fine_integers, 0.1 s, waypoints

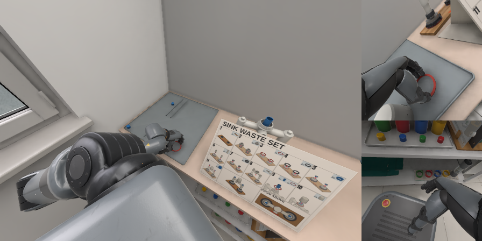R 190 -65 478, -37 37 -85, 90 -9 -43, 96, tips 17 -13 122, 29 106 123, 6 107 125, -18 107 121. L 307 402 850, 1 0 -100, -99 -13 -1, 51, tips 17 -12 123, 26 -78 125, 6 -82 125, -13 -41 58. Base. Head 54 46. Camera 97 65 1465, 41 56 -72, 81 -59 0
19004,-6481,47805,-19842,-16637,609,9600,1690,-1274,12193,2907,10604,12346,560,10707,12459,-1798,10689,12105,30671,40220,84990,-23521,20725,-67,5148,1662,-1245,12347,2642,-7848,12472,560,-8237,12489,-1340,-4150,5792,0,0,0,9430,7998

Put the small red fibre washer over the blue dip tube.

19049,-6498,47862,-19846,-16650,597,9600,1682,-1266,12195,2905,10594,12350,560,10697,12462,-1797,10676,12109,30677,40207,85338,-23436,20783,-144,3709,1744,-2116,12257,2642,-7646,12461,560,-7580,12369,-1338,-4232,5637,-1,0,-5,9404,7990
